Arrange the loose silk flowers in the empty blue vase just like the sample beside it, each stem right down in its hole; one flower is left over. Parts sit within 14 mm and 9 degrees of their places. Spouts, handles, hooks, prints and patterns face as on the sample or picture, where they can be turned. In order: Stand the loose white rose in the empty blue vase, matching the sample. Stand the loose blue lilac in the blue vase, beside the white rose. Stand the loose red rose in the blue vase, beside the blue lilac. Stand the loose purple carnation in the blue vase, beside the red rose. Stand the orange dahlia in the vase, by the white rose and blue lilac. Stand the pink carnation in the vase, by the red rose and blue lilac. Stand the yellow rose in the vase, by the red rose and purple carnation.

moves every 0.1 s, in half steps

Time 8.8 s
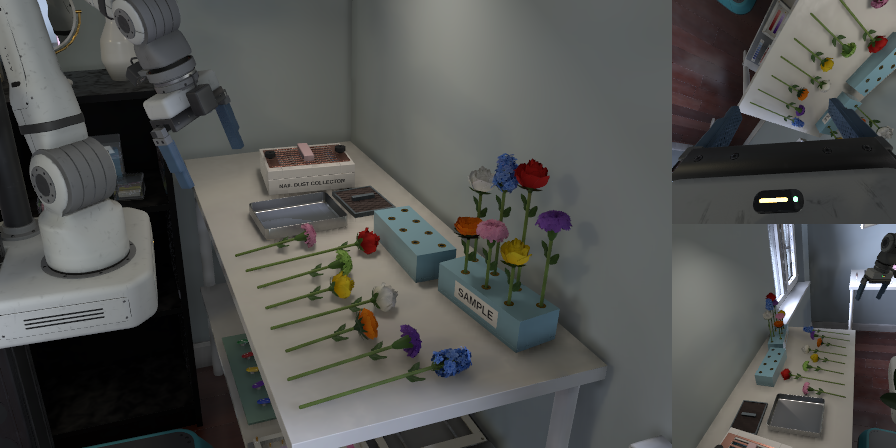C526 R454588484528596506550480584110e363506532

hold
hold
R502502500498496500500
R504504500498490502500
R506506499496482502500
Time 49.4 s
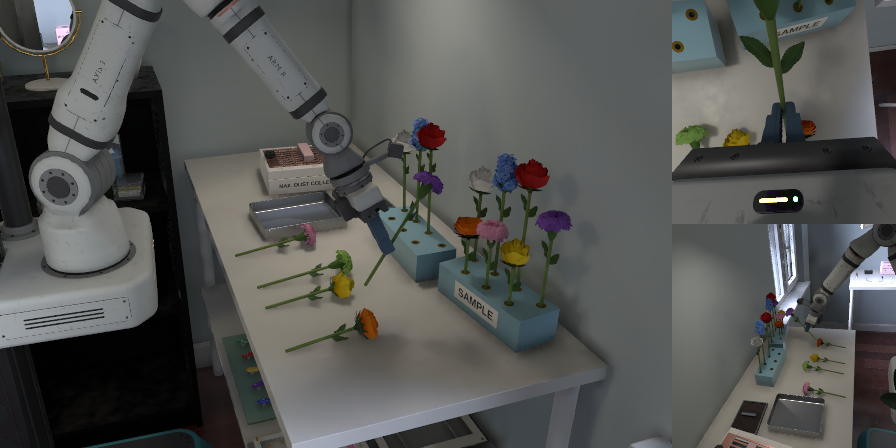C526 R522635504543590491524480405004e433514513

R541480562516498462500
R541482566518496464500
R542484568520494464500
R542488568522492465500
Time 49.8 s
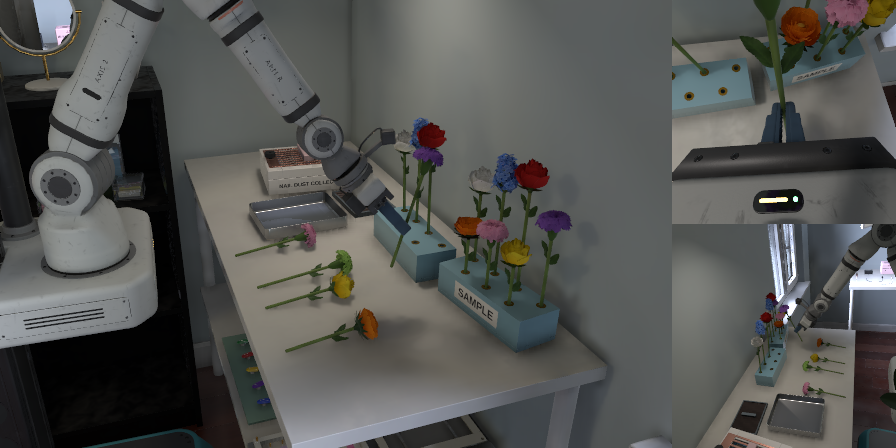C526 R531631518566575504521487403004e434514516

R543488566522490465500
R548488569523488467500
R554490573523486467500
R560496572519486474500
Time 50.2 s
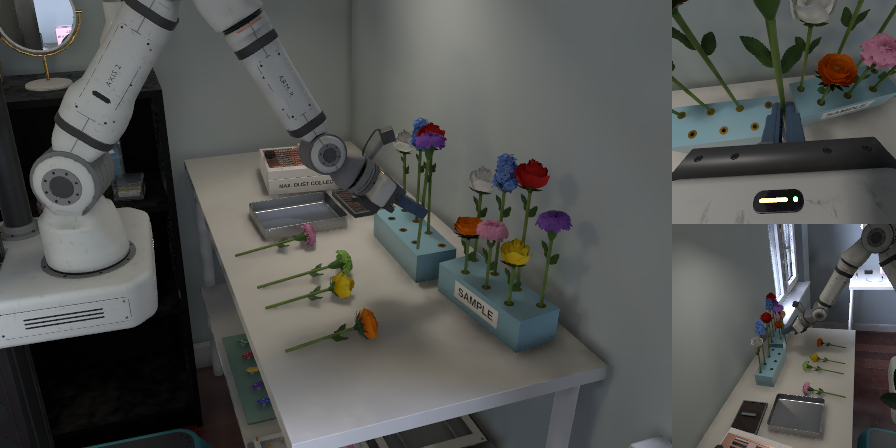C526 R542629532580556521528496404004e441518518

R564504567515488486500
R556510554508492495500
R542512534
R524510516502498500500
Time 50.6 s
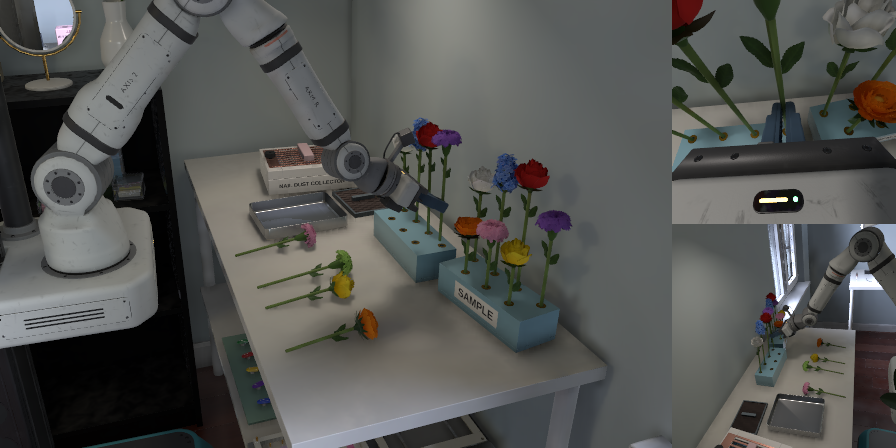C526 R551631541581552527532500405004e449524521

hold
R502502500
hold
hold
R500502500
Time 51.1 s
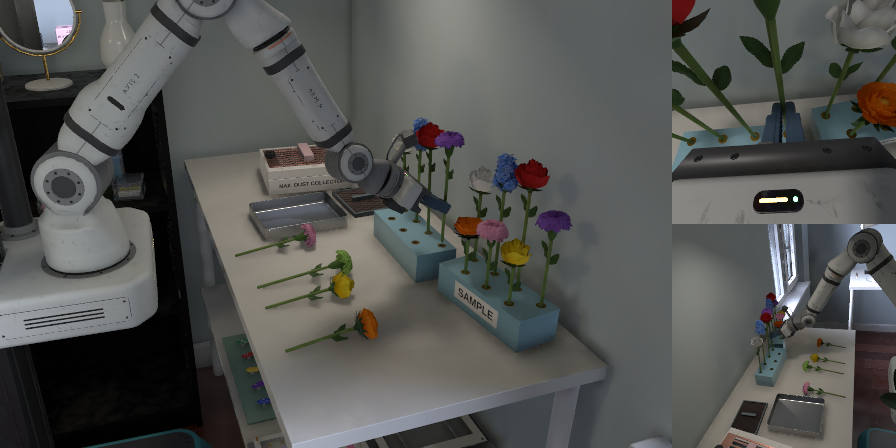C526 R553632542581552528532501405004e451525521

R500504498
R500510500
R500512500
R500516500
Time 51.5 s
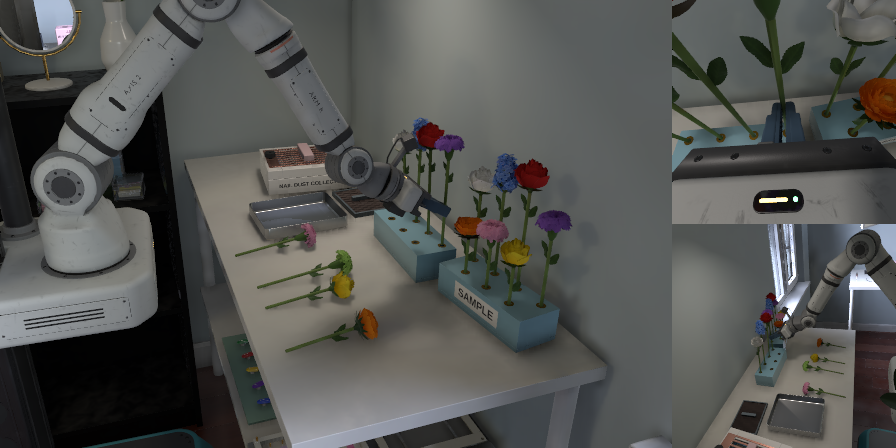C526 R553634542581552528532500405004e452526522

R500520500
R500526498
R500532500
R500538500
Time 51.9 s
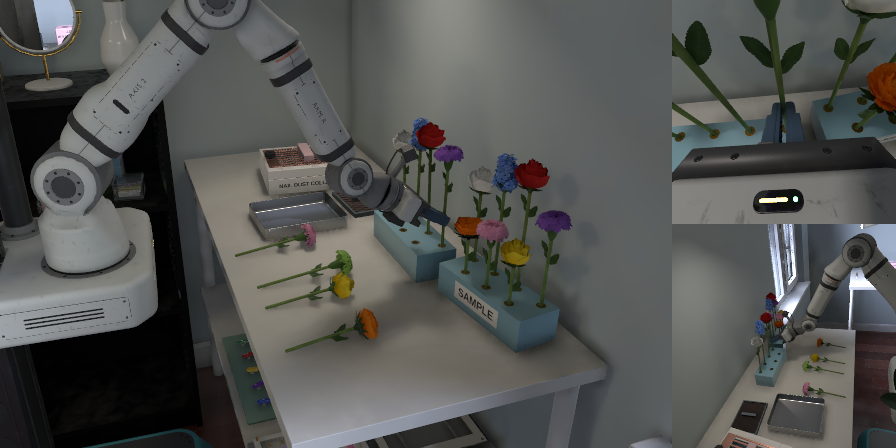C526 R553640541581552528532500405004e455529522

R500540500
R500538500
R500532500
R500522500
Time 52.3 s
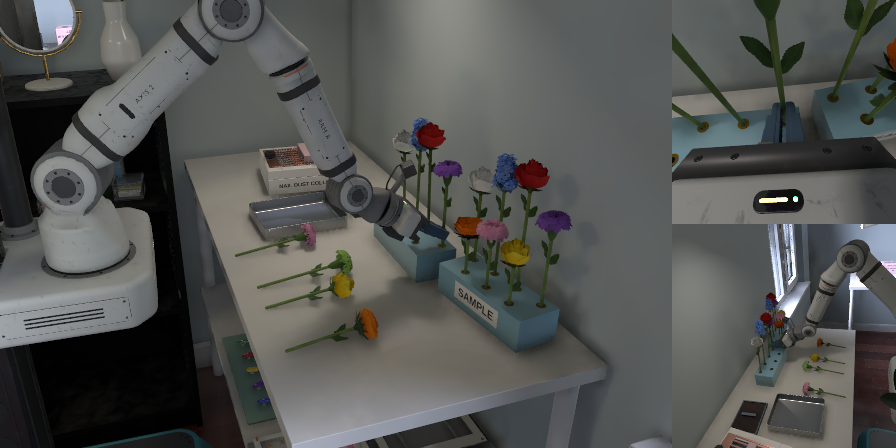C526 R553647542581552528532501405004e460534522

R498512500
hold
hold
R500502500
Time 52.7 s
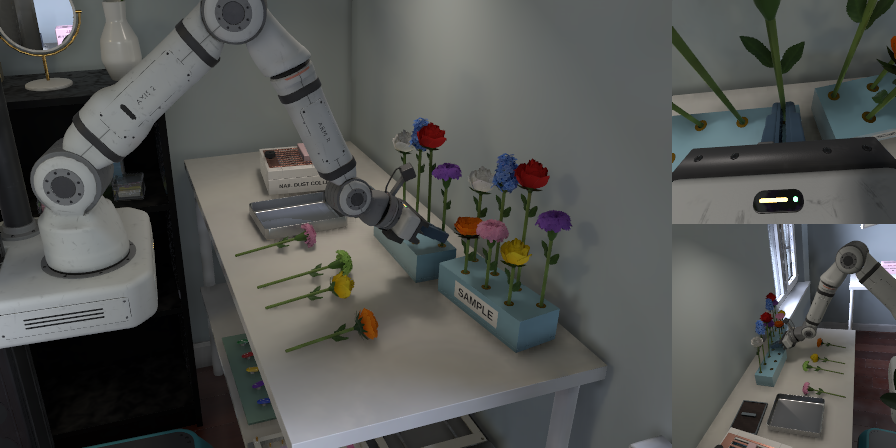C526 R552647542581551528532500405004e460535522

hold
hold
R500502500498500500519
hold
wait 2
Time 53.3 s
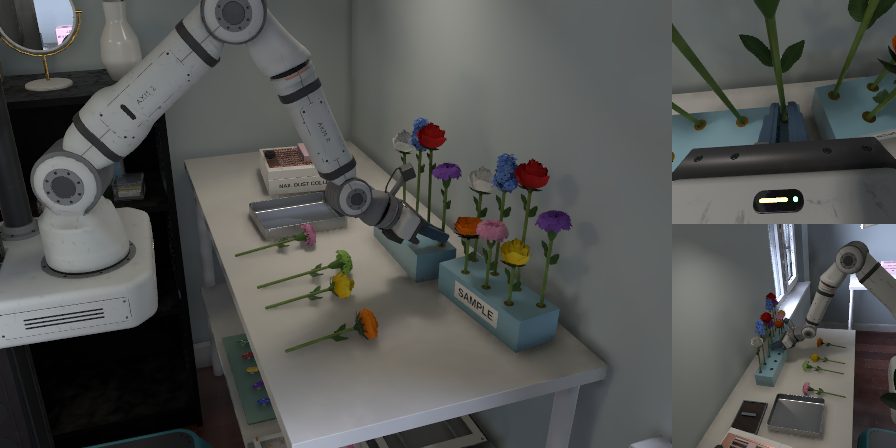C526 R552648542581552527532500405014e461535522

hold
hold
R494496497
R483492492
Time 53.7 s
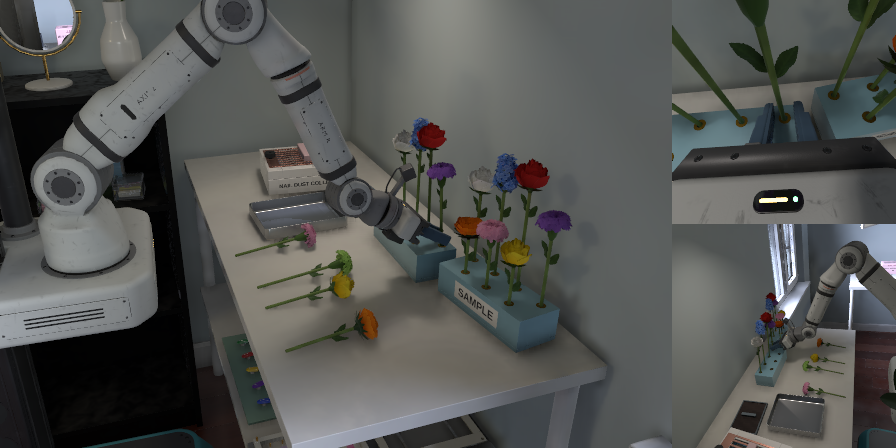C526 R552648541581552527532500405023e460535522

R464488482498502502500
R446484468496504504500
R437482459491506513500
R439484454486508522500
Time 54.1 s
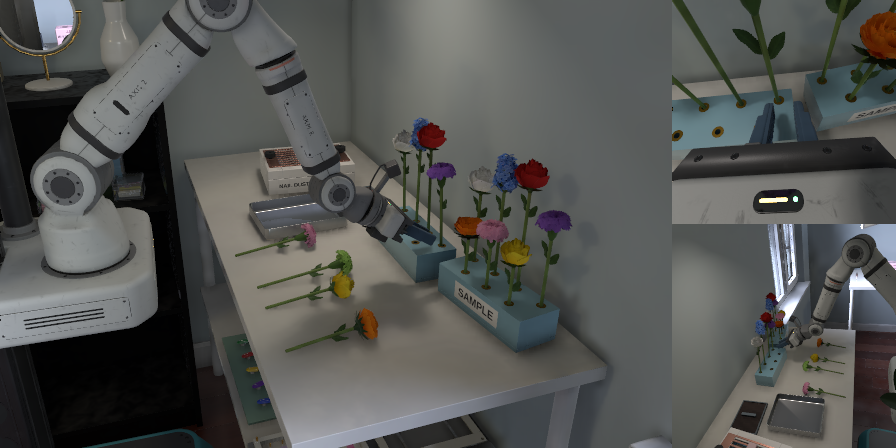C526 R543645536580556524530498405023e454528520

R445488454481510530500
R449492453479510532500
R453494453480508534500
R455494453480506534500
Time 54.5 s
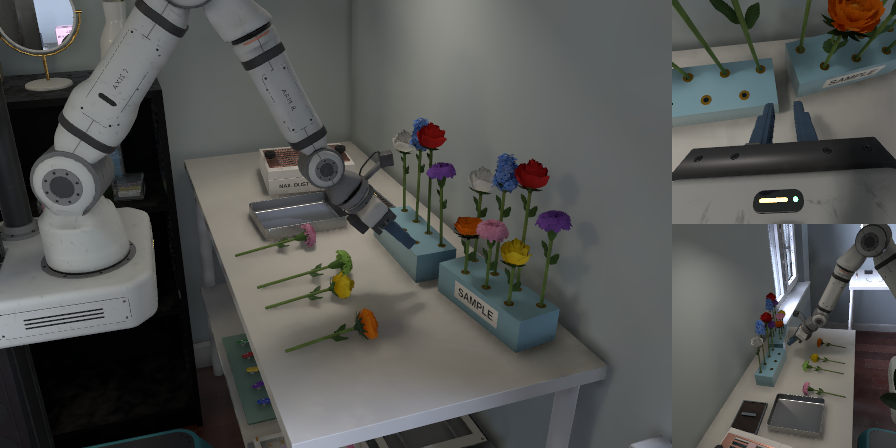C526 R533643528569571513526492404023e444520519

R455494453482506534500
R455496455482504534500
R457498452484502536500
R459498452484502538500
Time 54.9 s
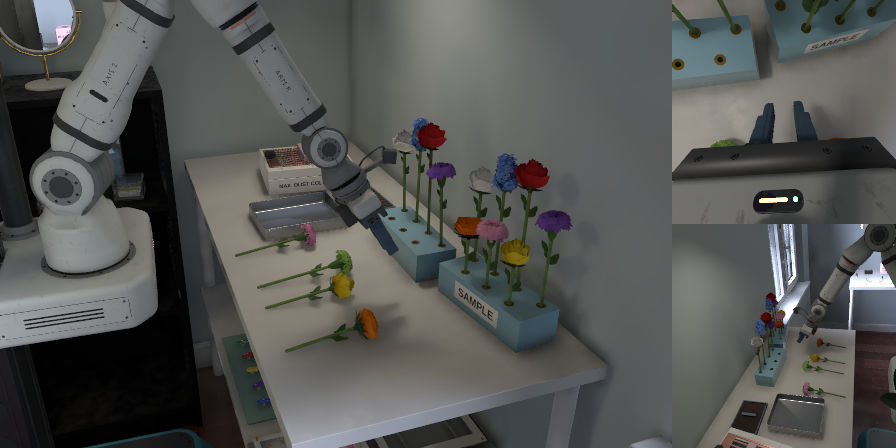C526 R524642519551586501525486404023e438516517

R458498450486502538500
R456498450486500538500
R458500450490500537500
R458502450492500539500
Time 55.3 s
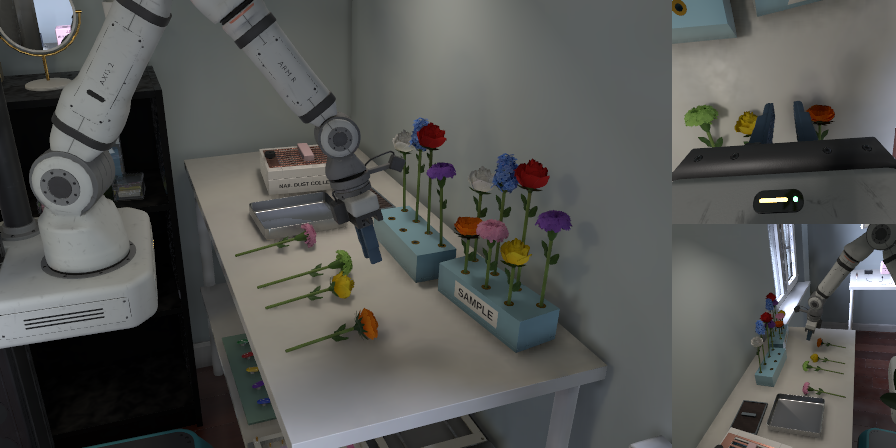C526 R516642509527596492529484406023e438516515

R458502450492500539500
R456504450494500539500
R456506448496500539500
R456506446498500540500
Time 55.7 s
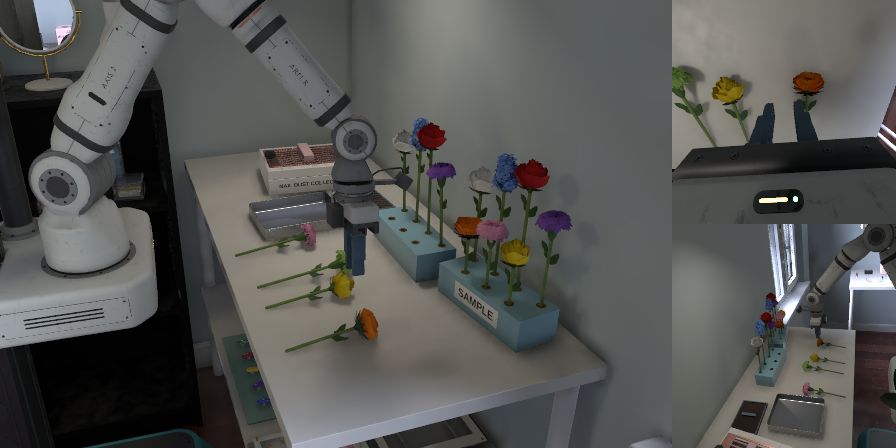C526 R507642499500599488533488406023e441518511

R456508444496502541500
R456512444496502541500
R456518444498502536500
R458524446499502530500
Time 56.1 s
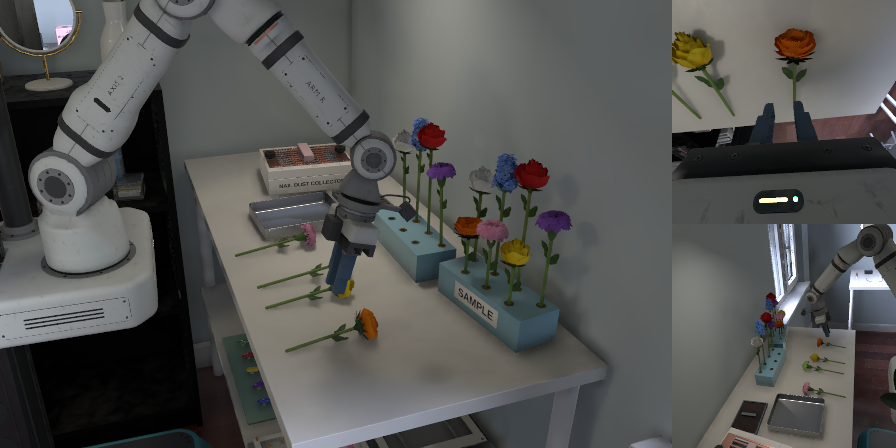C526 R497645486470595487534498406023e448524506

R465526456498502520500
R479526472497502510500
R491522487498500504500
hold
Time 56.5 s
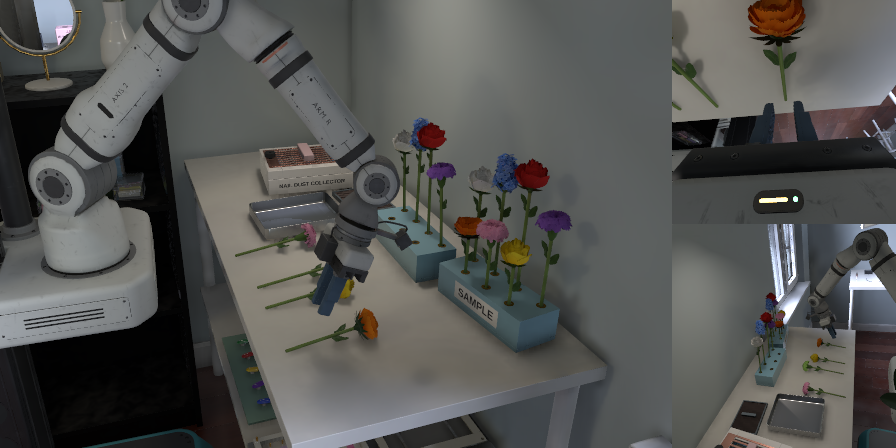C526 R492649480461591486533500406023e452528502

hold
hold
R500514500
R500532500
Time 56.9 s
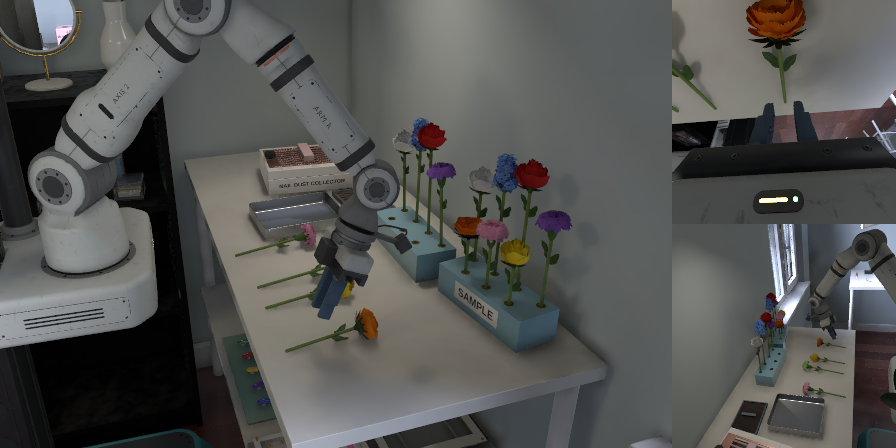C526 R492652480461591486533500406023e453528502

R500552500
R502562500
R500556500
R500540500
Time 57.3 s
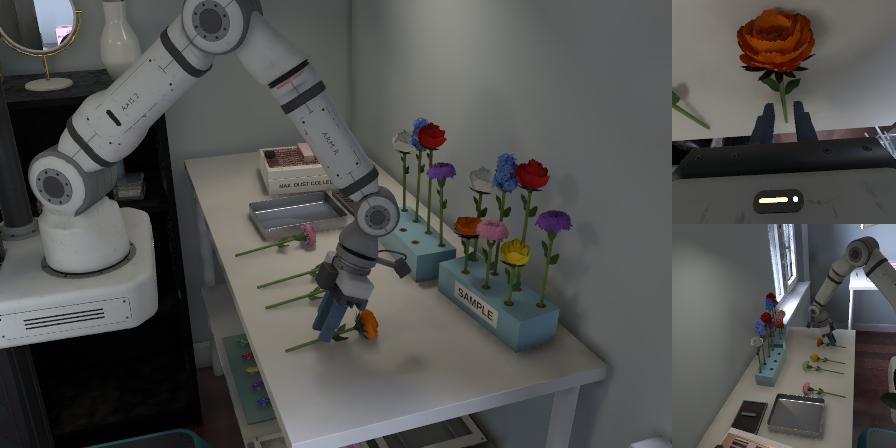C526 R492663480461591486533500406023e459535501

R500518500
hold
hold
hold
R500500500500500500477
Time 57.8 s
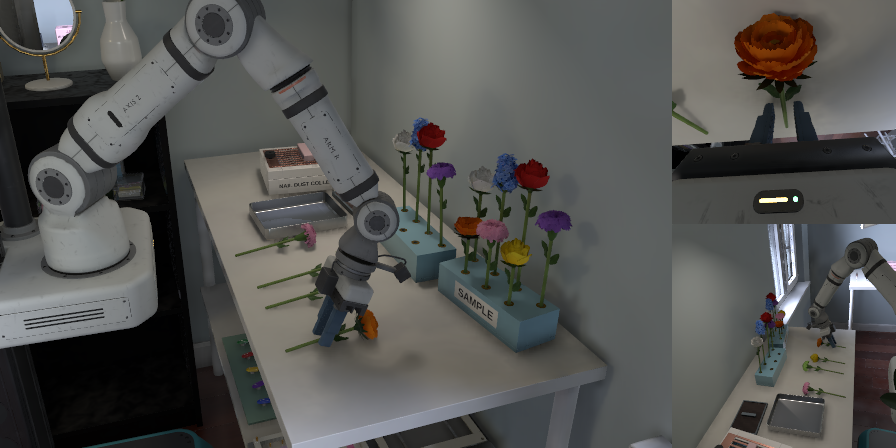C526 R492664480461591486533500406023e460536500

hold
hold
hold
hold
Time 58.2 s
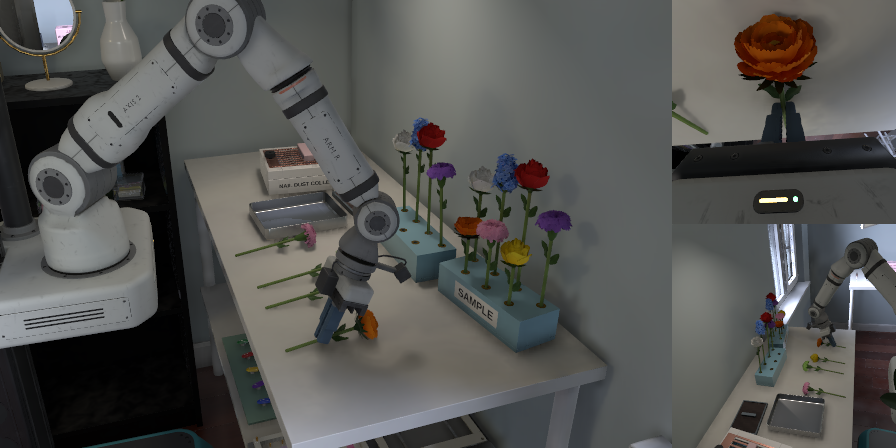C526 R492665480461591486533500406004e460536500

hold
R498492500
R500478502
R504460514504500496500
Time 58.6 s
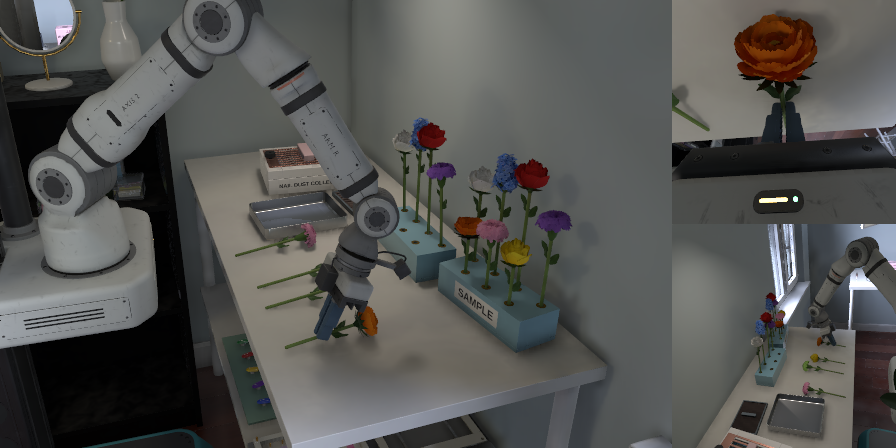C526 R492663480461591486533500406004e459535501

R507444529505502491500
R511438547508502481500
R517440563509500471500
R518448572510498465500
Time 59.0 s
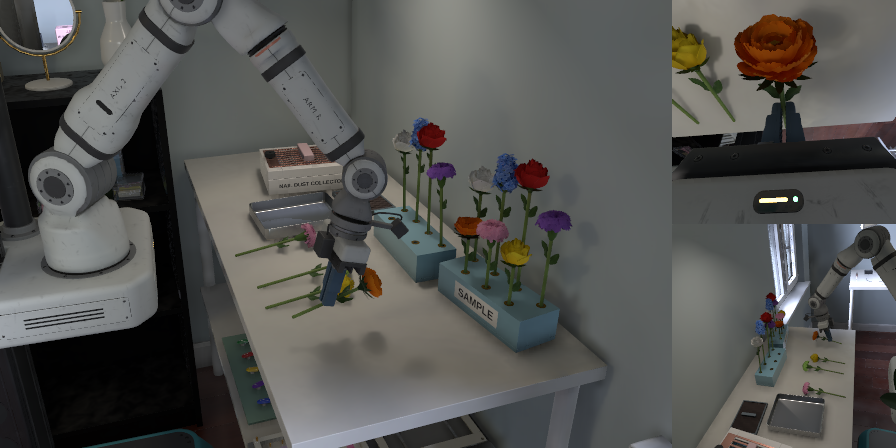C526 R495650490475597491533500406004e450525505

R521454578510498463500
R523460580512500462500
R523464580512500460500
R523468582510500461500
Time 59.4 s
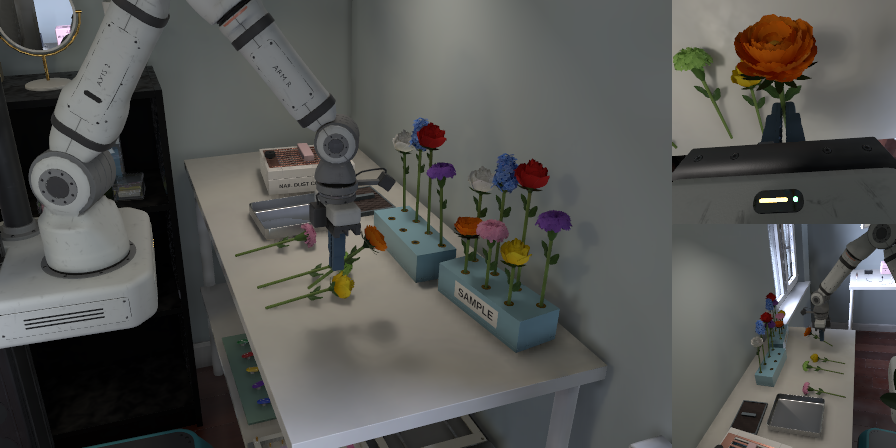C526 R500643506502600498533498406004e437516512

R523472584508500461500
R525474584508502463500
R525476582508502461500
R525478580508502461500
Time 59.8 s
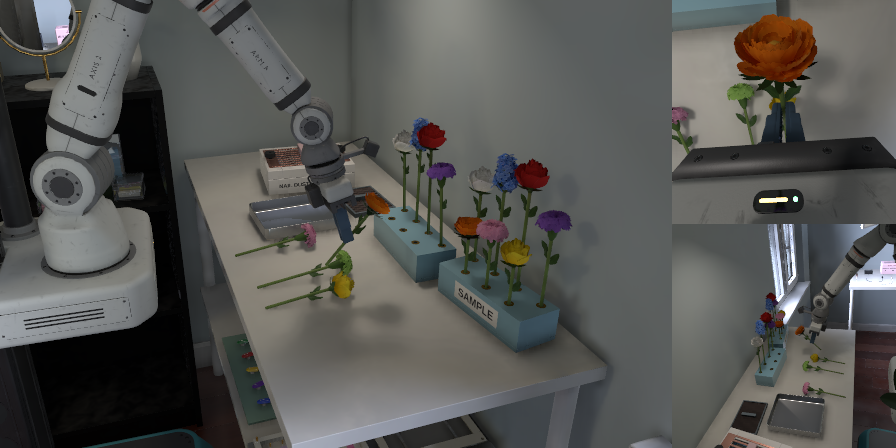C526 R504638521525597502531494405004e428511518

R525480580510502461500
R525482580512500462500
R525482580514500462500
R527484580514498464500
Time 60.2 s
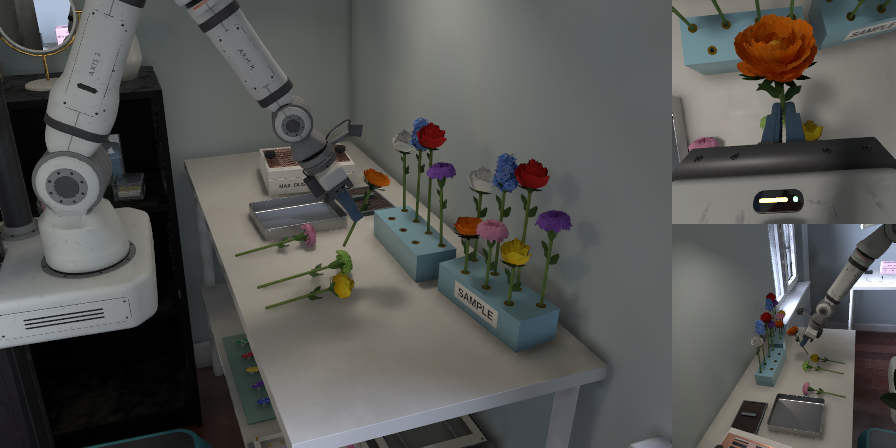C526 R509634536549587508529493404004e424509522

R527486582516498464500
R529488581518496464500
R529490581518496464500
R533492583518494466500
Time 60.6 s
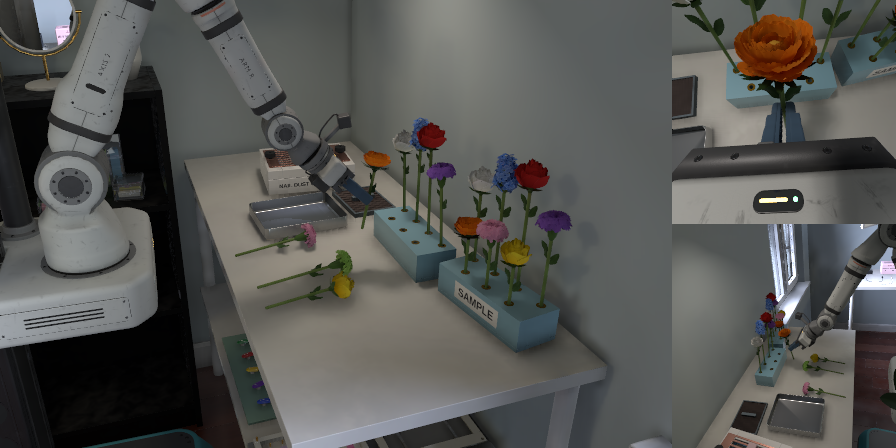C526 R515632552569570518529496404004e427511528

R540496588517494468500
R545500584513494474500
R548508575508496485500
R544512556505496493500
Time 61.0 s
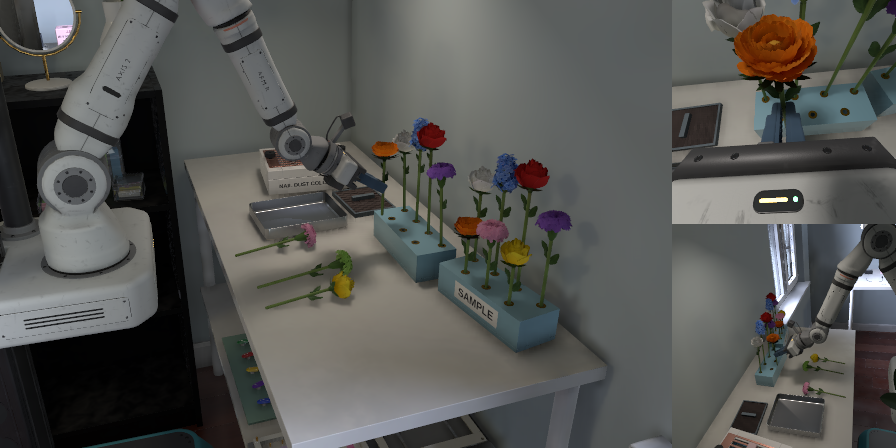C526 R525633570579555527532500405004e436517537

R534514535502498498500
R520510516
R509504505
hold
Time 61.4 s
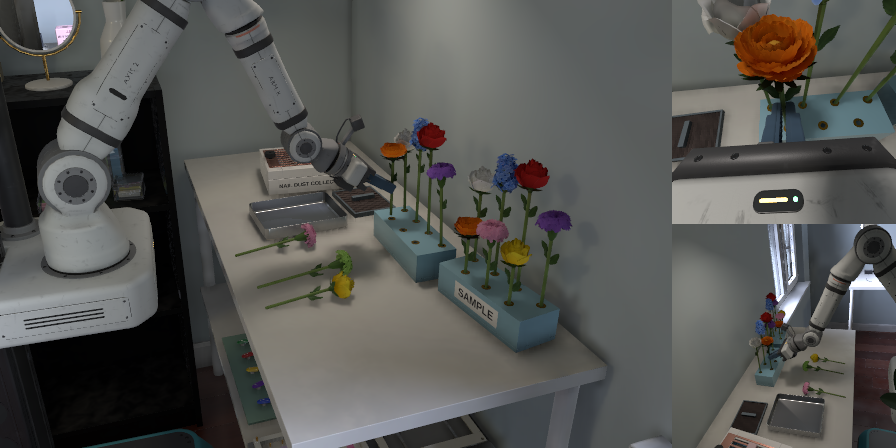C526 R529635573579555527533500405004e440521540

hold
hold
R502500500
R504502498
R502508498
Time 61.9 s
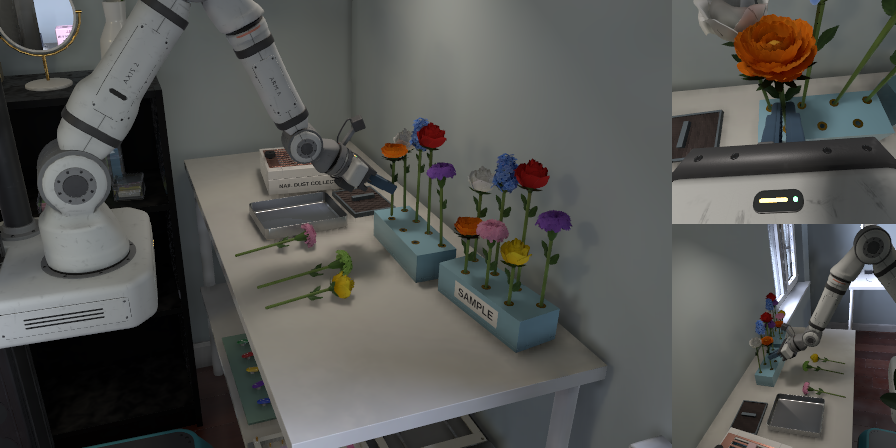C526 R529635573579555527533500406004e440521539

R500512498
R500516500
R500520500
R500526500
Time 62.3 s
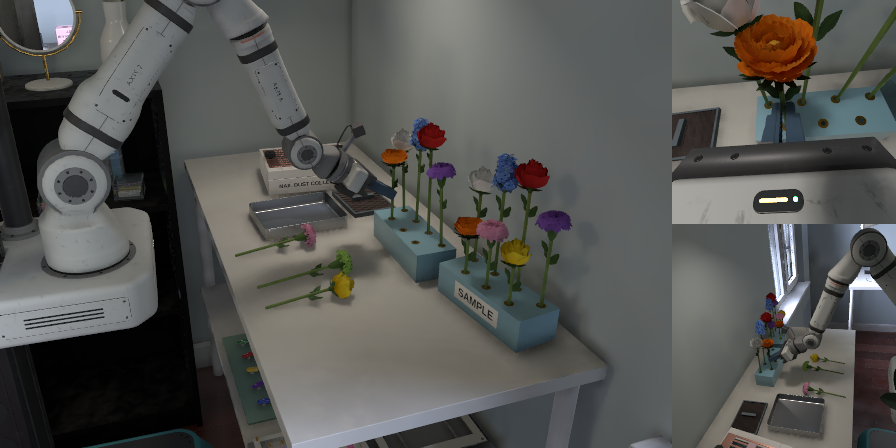C526 R529638573579555527533500406004e443523540

R500532500
R500538500
R500542500
R500538500
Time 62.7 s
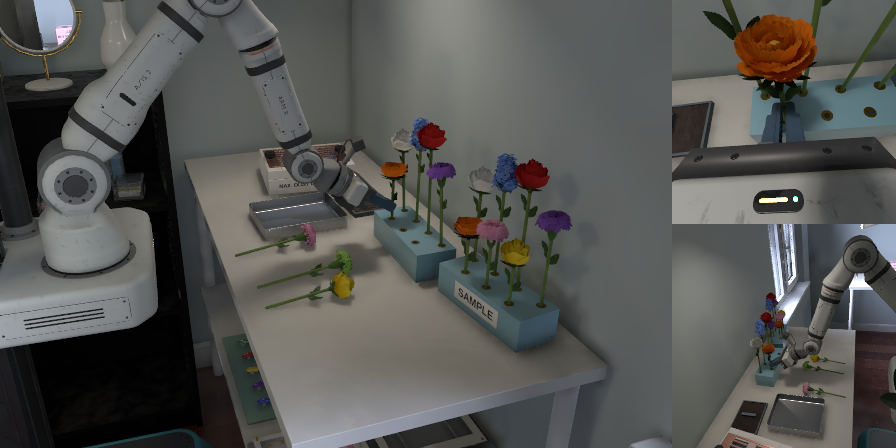C526 R529646573579555527533500406004e448527542

R500530500
R500520500
R500512500
hold
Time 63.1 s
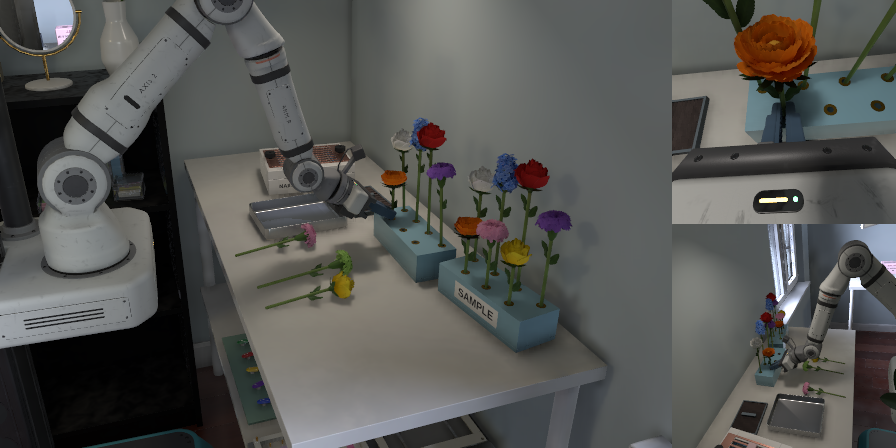C526 R529650573579554527533500406004e451531544

hold
hold
R500500500500500500519
hold
hold
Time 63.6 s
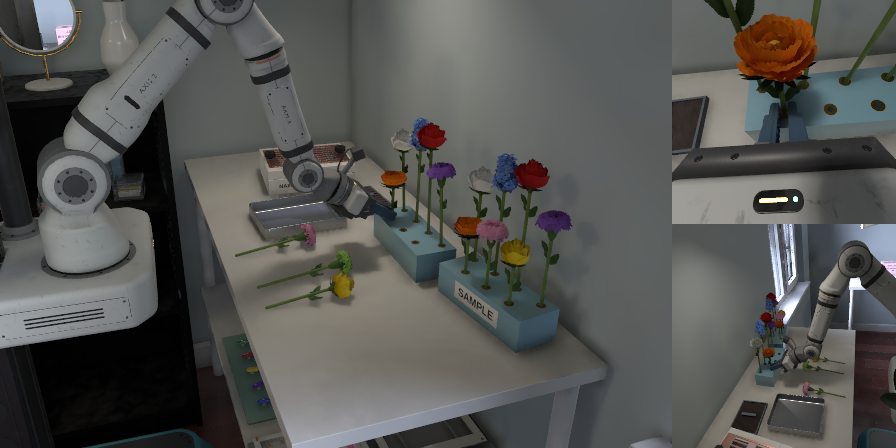C526 R529650573579554527533500406014e451531544

hold
hold
hold
R494498497
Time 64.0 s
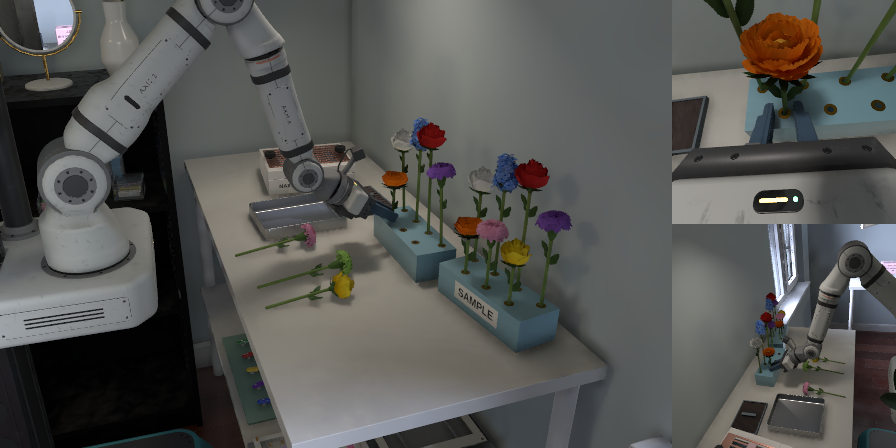C526 R529650573579554527533500406023e451531544

R483492494498500502500
R467486490497500508500
R454480487496498517500
R446480484493498527500
